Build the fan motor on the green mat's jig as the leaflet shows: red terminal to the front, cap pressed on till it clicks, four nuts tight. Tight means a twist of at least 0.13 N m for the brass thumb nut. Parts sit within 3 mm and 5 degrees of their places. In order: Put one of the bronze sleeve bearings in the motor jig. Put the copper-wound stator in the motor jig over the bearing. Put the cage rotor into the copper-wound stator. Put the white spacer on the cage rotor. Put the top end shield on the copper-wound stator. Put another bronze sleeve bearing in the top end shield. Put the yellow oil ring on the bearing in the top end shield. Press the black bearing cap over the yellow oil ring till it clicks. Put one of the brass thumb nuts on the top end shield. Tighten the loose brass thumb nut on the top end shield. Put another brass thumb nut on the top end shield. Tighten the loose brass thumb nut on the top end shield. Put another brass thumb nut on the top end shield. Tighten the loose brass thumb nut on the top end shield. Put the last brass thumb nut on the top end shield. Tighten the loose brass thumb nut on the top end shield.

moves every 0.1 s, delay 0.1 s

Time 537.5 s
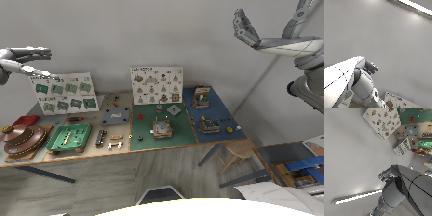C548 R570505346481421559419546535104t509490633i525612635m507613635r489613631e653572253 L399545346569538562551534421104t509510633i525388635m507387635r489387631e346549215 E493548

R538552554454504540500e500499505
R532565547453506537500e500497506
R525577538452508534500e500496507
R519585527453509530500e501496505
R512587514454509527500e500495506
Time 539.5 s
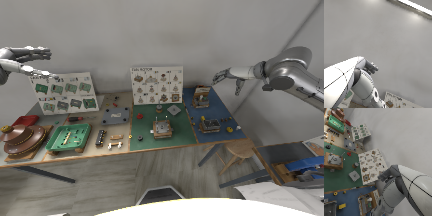C548 R582585362505596527423486563104t509490633i525612635m506613635r489613631e651565268 L399545346569538562551534421104t509510633i525388635m507387635r489387631e346549214 E493548

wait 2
R501499498
hold
R500499497
R500499498
hold
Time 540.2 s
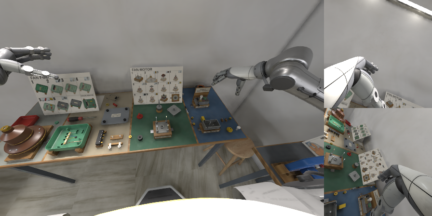C548 R582585362505596527423486563104t509490633i525612635m506613635r489613631e651565267 L399545346569538562551534421104t509510633i525388635m507387635r489387631e346549214 E493548

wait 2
L499499499500500501500
L497500500501499502500
L495500501501498505500e499505502
L492501503501497508500e498505502
L489503504501497511500e498504503
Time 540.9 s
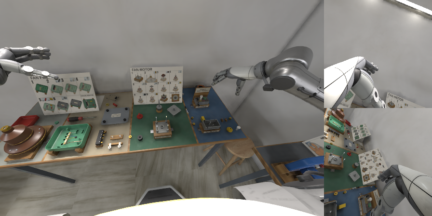C548 R582585362505596527423486563104t509490633i525612635m506613635r489613631e651565267 L397545347566541563551537422104t509510633i525388635m507387635r489387631e346550215 E493548

L487506505500496513500e499507505
L486508505499496515500e498508506
L485513505498496518500e499509507
L485515504496497521500e499509509
L487519503494499522500e499509510
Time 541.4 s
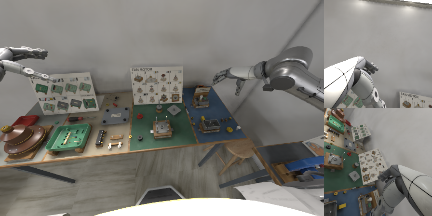C548 R582585362505596527423486563104t509490633i525612635m506613635r489613631e651565267 L389551351548558566544549425104t509510633i525388635m507387635r489387631e345554217 E493548

L489523501492502523500e500510511
Re499501501 L492525500491504525500e499510512
L496527497489507526500e499510511
L499530495488510525500e499510512
L503527493488514525500e500508514
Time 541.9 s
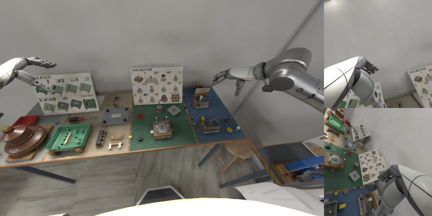C548 R582585362505596527423486563104t509490633i525612635m506613635r489613631e651565267 L384565351522582552516550415104t509510633i525388635m507387635r489387631e345559223 E493548

L506526490489517524500e501507514
L508524489489519522500e500506512
L510522488490520520500e500505513
L511519488492520518500e500505511
L511515489493520515500e500505510
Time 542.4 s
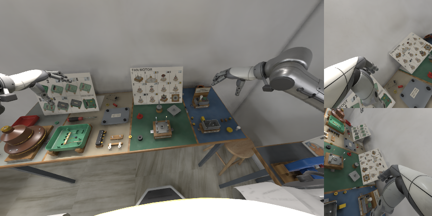C548 R582585362505596527423486563104t509490633i525612635m506613635r489613631e651565267 L387579345500595532470531410104t509510633i525388635m507387635r489387631e345564229 E493548

L510512490494518512500e501504512
L509509491495515509500e500501509
L507506492497512507500e500500506
L504504494498508505500e500502504
L502501497499504502500
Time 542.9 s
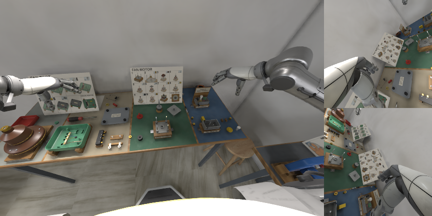C548 R582585362505596527423486563104t509490633i525612635m506613635r489613631e651565267 L391585341489596526442515420104t509510633i525388635m507387635r489387631e346565232 E493548

hold
L500499499
L500499499500500500500
hold
E506500
E526502
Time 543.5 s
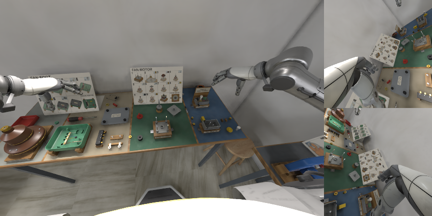C548 R583585362505596527424486563104t509490633i525612635m506613635r489613631e651565267 L392585341489596525440514422104t509510633i525388635m507387635r489387631e346565233 E493548

E548503
E559504
E548503
hold
hold
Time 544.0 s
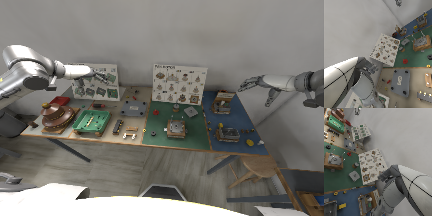C549 R610585340511596526440486579104t509490633i525612635m506613635r489613631e656565231 L420585363495596527423514437104t509510633i525388635m507387635r489387631e350565268 E507549

hold
hold
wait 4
Rr499483501
Rr499454491
Ri501500500r500435460
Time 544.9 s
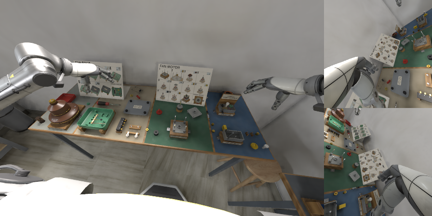C549 R612585338511596525441486580104t509490633i525612635m506613635r488590631e656565229 L421585364496596527423514438104t509510633i525388635m507387635r489387631e351565270 E507549

Rr501453443
Rr502482455
hold
Rr500500494
Rt500503501i500498501m500499500r500500498
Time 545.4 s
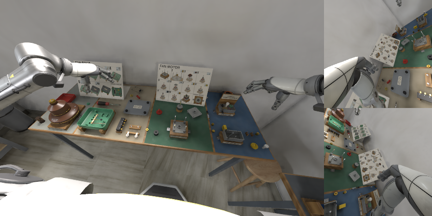C549 R612585338511596525441486580104t509490633i526612635m506613635r489543572e656565229 L421585364496596527423514438104t509510633i525388635m507387635r489387631e351565270 E507549

R498507502t501506501i500495501m500495500
R495516505499500501500t501509500i500492500m500492500
R491528510t502510500i500492499m500490500
R489538514500499501500t502509500m500490500
R486546516502499500500t502510500i500494499m500490500
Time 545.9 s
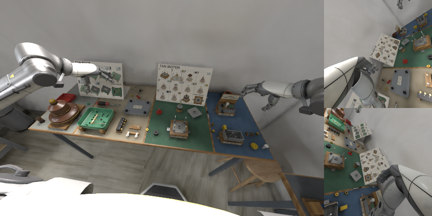C549 R609596343510597524441486579082t511503634i526601635m506601635r489543571e654572234 L421585364496596527423514438104t509510633i525388635m507387635r489387631e351565270 E507549

R485550517503499500500t502510500i500492500m500490500
R484551517t502511500i500490500m500489500
R484551518501499501500t502510500i500490500m500489500
R485552518497498503500t502510500i500490500m500489500e480538520
R486552519493498505500t501509500i500490500m500490500
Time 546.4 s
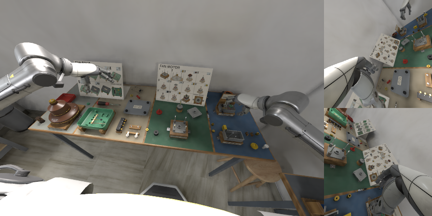C549 R601623352507597524439485578049t513519634i526586635m506584635r489543571e646593242 L421585364496596527423514438104t509510633i525388635m507387635r489387631e351565270 E507549

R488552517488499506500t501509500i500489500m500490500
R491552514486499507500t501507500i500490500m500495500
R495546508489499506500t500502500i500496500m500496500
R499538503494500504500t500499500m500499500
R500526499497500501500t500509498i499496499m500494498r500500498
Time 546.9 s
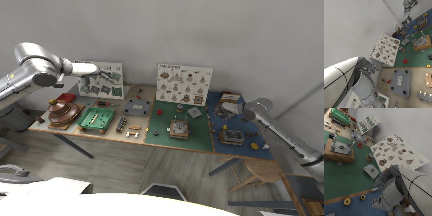C549 R596648358497600505439494579031t515527634i526575635m506574635r489543571e639602252 L421585364496596527423514438104t509510633i525388635m507387635r489387631e351565270 E507549

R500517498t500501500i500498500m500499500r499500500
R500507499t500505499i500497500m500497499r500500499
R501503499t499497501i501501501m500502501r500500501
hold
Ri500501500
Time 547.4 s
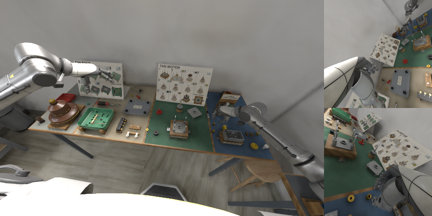C549 R597653358497600504439495579026t515530634i526573636m506572635r489543571e638603253 L421585364496596527423514438104t509510633i525388635m507387635r489387631e351565270 E507549

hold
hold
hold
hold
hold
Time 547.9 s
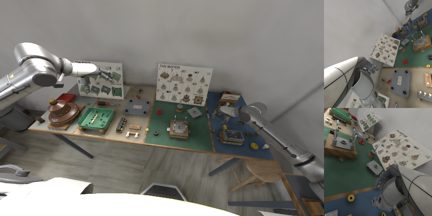C549 R597653358497600504439495579027t515529634i526573635m506573635r489543571e638603253 L421585364496596527423514438104t509510633i525388635m507387635r489387631e351565270 E507549

R500494500501497500500
R502489500501493500500
R508487503500489500500
R514488506500487500500
R519492509501485500500
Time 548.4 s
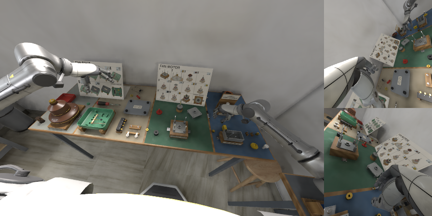C549 R599649359497600504428495570027t515529634i526573635m506573635r489543571e640598256 L421585364496596527423514438104t509510633i525388635m507387635r489387631e351565270 E507549

R523496510500483500500
R524499511500482500500
R522502511499483500500
R516506507499486501500
R509509504499489501500
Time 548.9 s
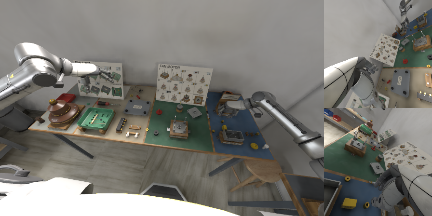C549 R610650364495600503411494546027t515529634i526573635m506573635r489543571e638593268 L421585364496596527423514438104t509510633i525388635m507387635r489387631e351565270 E507549

R504509501500492500500
R501506500500495499500
hold
hold
R501500498500500500500
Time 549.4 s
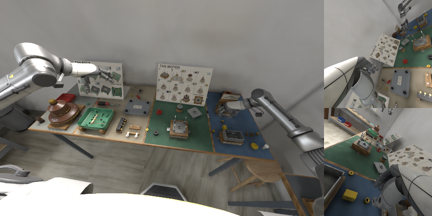C549 R611653365495600502408494538027t515529634i526573635m506573635r489543571e636594271 L421585364496596527423514438104t509510633i525388635m507387635r489387631e351565270 E507549

hold
R500499499
hold
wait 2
R501505498
R503512497
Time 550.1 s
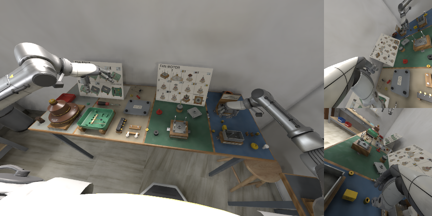C549 R611654365495600502408494538027t515529634i526573635m506573635r489543571e636594271 L421585364496596527423514438104t509510633i525388635m507387635r489387631e351565270 E507549

R504518496
R504520496
R502519498
R500516499
R500511499
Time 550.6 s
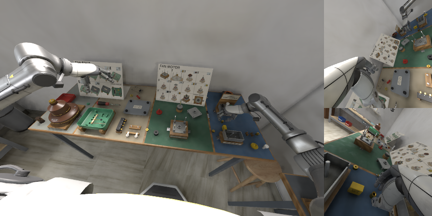C549 R613663364494600502408494538027t515529634i526573635m506573635r489543571e633598272 L421585364496596527423514438104t509510633i525388635m507387635r489387631e351565270 E507549

R500507499
hold
hold
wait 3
Rt501504500i500497500m500497500
Rt501505500i500495500m500495500
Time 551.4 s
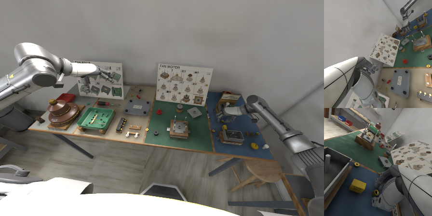C549 R613665364495600502408494538026t515530634i526572635m506572635r489543571e632599272 L421585364496596527423514438104t509510633i525388635m507387635r489387631e351565270 E507549

Rt501505500m500495500
Rt501504500i500495500m500495500
Rt501504500i500495500m500495500
Rt501504500i500495500m500495500
Rt501504500i500495500m500495500
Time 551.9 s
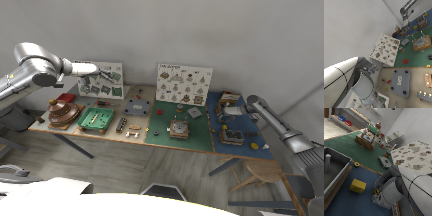C549 R613665364495600502408494538011t516536634i526565636m506563635r489543571e632599272 L421585364496596527423514438104t509510633i525388635m507387635r489387631e351565270 E507549

Rt500499500i500499500m500495500
Rm500495500
Rm500495500
Rt501506499i499496499m500500499
Rt501511497i499494498m500499498r500500497
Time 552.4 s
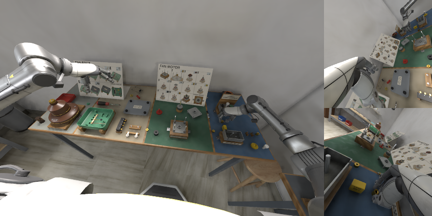C549 R613665364495600502408494538009t516535634i526563636m506557636r489543571e632599272 L421585364496596527423514438104t509510633i525388635m507387635r489387631e351565270 E507549

Rt501507498i500496499m500501499
Rm500499500r500500497
Rt500506498i499495498m500498499r500500497
Rt500507498i498494498r500500497
Rt500507498r500500497
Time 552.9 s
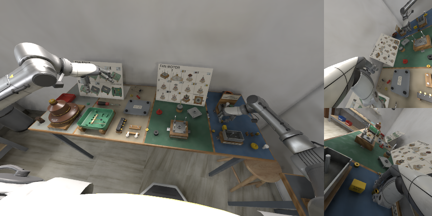C549 R613665364495600502408494538007t516537634i526563636m506558635r489543566e632599272 L421585364496596527423514438104t509510633i525388635m507387635r489387631e351565270 E507549

R500494499t500507498r500501497
R500484498t500508498
R498471498501498499500t500508498r500501498
R494461497502496499500t500508498r500501498
R485458495505494497500t500508498i499493498r500501498
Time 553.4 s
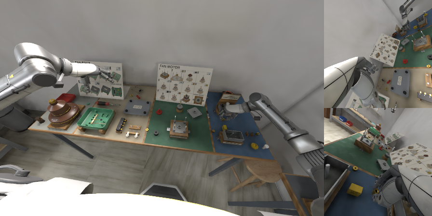C549 R612655364496600504407495536007t516538634i526564636m506558634r489545562e636595270 L421585364496596527423514438104t509510633i525388635m507387635r489387631e351565270 E507549

R471463491510493495500t501509498r500501498
R460471488513492493500t501510497m500498499r500501499
R457480487515492493500t500510497
R455485487515492494500t500509497i498492497
R453487487513492496500t500509497
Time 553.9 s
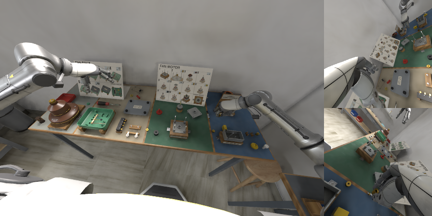C549 R593641360506596526402500522006t517538634i526563636m506558634r489546560e641594261 L421585364496596527423514438104t509510633i525388635m507387635r489387631e351565270 E507549

R451486487510492498500t500509497
R450485487505491500500t500509498m500499500
R449483488501491502500t500509498
R448483488499491502500t500510497
R450484489497491502500t500510497
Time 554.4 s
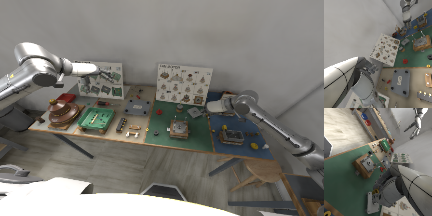C549 R566633354502594535400500507006t516538634i526563636m506558635r489546560e637598265 L421585364496596527423514438104t509510633i525388635m507387635r489387631e351565270 E507549

R452485490492491502500t500510497
R456485491488491502500t500509497
R457485492485492502500t500509497
R457488492483492502500t500509497
R454491492483491501500t500509497
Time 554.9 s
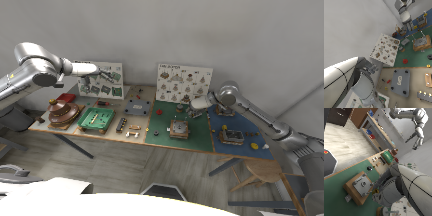C549 R542627349496599514400497492006t516538634i526563636m506558635r489546560e626596284 L421585364496596527423514438104t509510633i525388635m507387635r489387631e351565270 E507549

R460502493486492501500t500509497
R473516494491493500500t500509497
R487522496496495500500t500509497
R496517498t500509497
R500510498500499501500t500509497
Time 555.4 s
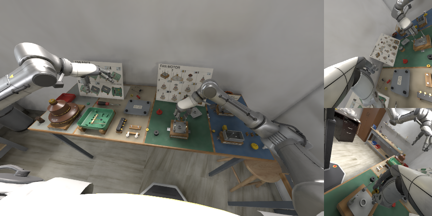C549 R530633346495600499402495482006t516538634i526563636m506558635r489546560e616598293 L422585364496596527423514438104t509510633i525388635m507387635r489387631e351565270 E507549

Rt500509497
R501500499t500509498
Rt500509498
Rt500509498
Rt500510497
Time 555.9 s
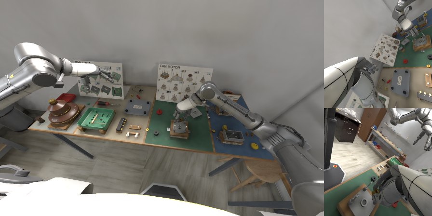C549 R530634346495600499402495481006t516538634i526563636m506558635r489546560e616599292 L422585364496596527423514438104t509510633i525388635m507387635r489387631e351565270 E507549

Rt500510497
R502499499t500510497
Rt500509497
R502499499t500509497
Rt500509497
Rt500509497
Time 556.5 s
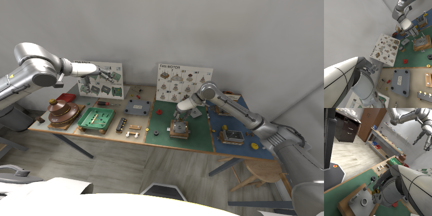C549 R530634346495600499402495481006t516538634i526563636m506558635r489546560e616599292 L422585364496596527423514438104t509510633i525388635m507387635r489387631e351565270 E507549

Rt500509497
Rt500509498
Rt500509498
Rt500510497
Rt500510497
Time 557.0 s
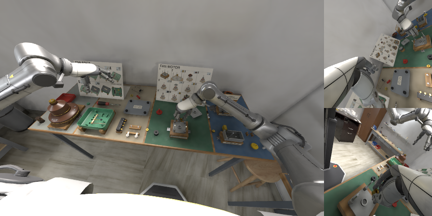C549 R530634346495600499402495481006t516538634i526563636m506558635r489546560e616599292 L422585364496596527423514438104t509510633i525388635m507387635r489387631e351565270 E507549

Rt500510497
Rt500509497
R501500499t500509497
R502503500t500509497m500499500
R503507501t500509497
R502513501t500509497
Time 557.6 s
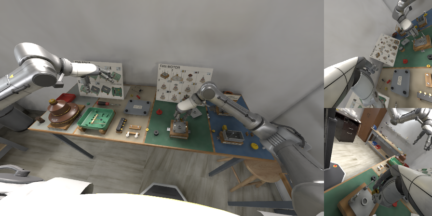C549 R530636347495600499402494482006t516538634i526563636m506558635r489546560e616599292 L422585364496596527423514438104t509510633i525388635m507387635r489387631e351565270 E507549

R501518500t500509497
R501521499t500509497
R501522499t500509497
R501520498t500509497
R501515499t500509497
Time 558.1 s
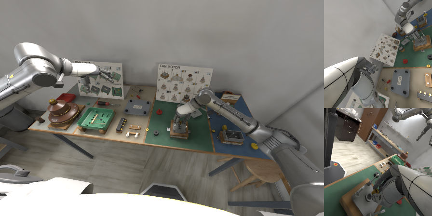C549 R531646347495600499402494481006t516538634i526563636m506558635r489546560e614604290 L422585364496596527423514438104t509510633i525388635m507387635r489387631e351565270 E507549

R501510499t499509497
R500506499t499509497
Rt499509498
R501500499t499508498m500501500
Rt499507498i499493498
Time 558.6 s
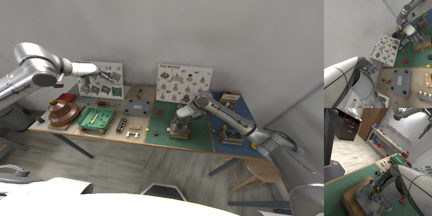C549 R530650347494600499402494481006t516538634i526563636m506558635r489546560e614605289 L422585364496596527423514438104t509510633i525388635m507387635r489387631e351565270 E507549

Rt499506498i499494498
Rt499506498r500500501
Rt499506498
Rt499507498
Rt499507498
R500499499t499507498r500500501
Rt499507498
Rt499507498m500499500
Rt499509498i498493498
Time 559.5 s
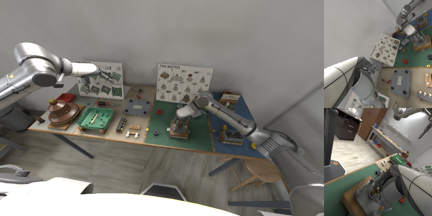C549 R531650347494600499402494482007t516537634i526563636m506559635r489546561e614605289 L422585364496596527423514438104t509510633i525388635m507387635r489387631e351565270 E507549

R500501499t500510497m500498499r500501499
R500503499t499510497i498492497
R500504499t499509497
R500503500499501499500t499506499i499493498m500501500
R500502500t499507498
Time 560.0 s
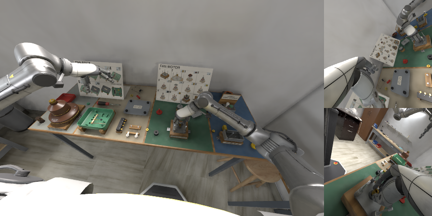C549 R530651347494600499402494482006t516538634i526563635m506558635r489547560e613606289 L422585364496596527423514438104t509510633i525388635m507387635r489387631e351565270 E507549

R500502500t499509498m500499500
R500502500500500500500t499510497i498492497
R499501500t499509497
R500501499t499509497
R500501498t499509497
